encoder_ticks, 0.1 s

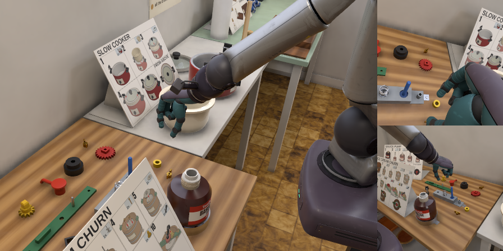R joints -32 15 -30 123 132 -9 -94, 510 8 232, 12 15 -98, 85 -53 2, 20, tips 15 22 124, 15 71 126, 7 44 74, -10 41 66, -22 39 60. Torso joints 730. Base. Camera 250 776 795, 21 -80 -56, -95 -30 7
1687,2223,1702,3452,3553,1943,975,20,15,22,124,15,71,126,7,44,74,-10,41,66,-22,39,60,730,0,0,2048

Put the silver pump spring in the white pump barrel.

1818,2266,1834,3419,3543,1994,845,21,15,22,124,15,72,126,7,44,74,-10,41,66,-21,39,60,730,0,0,2048
